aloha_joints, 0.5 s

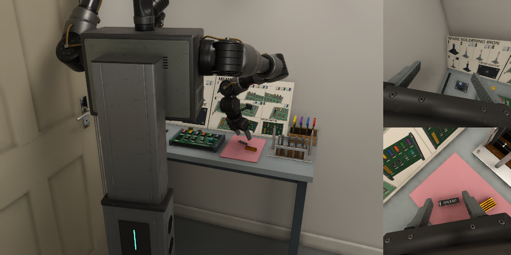R joints 75 30 -113 94 -70 -44 18, 545 -312 50, 38 -32 -87, -65 -76 -1, 64. L joints 145 -2 -125 121 -73 -4 -167, 552 139 499, 74 31 -60, 5 -91 -41, 110. Torso joints 840. Base. Camera -1029 -364 749, 90 18 -39, 19 -98 -1
[2.536, -0.039, -2.186, 2.105, -1.270, -0.078, -2.906, 1.00, 1.304, 0.519, -1.965, 1.643, -1.216, -0.771, 0.320, 0.58, 0.840, 0.000, 0.000, 0.000]

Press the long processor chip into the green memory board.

[2.536, -0.039, -2.186, 2.106, -1.270, -0.078, -2.905, 1.00, 1.261, 0.495, -1.974, 1.575, -1.167, -0.784, 0.286, 0.58, 0.840, 0.000, 0.000, 0.000]
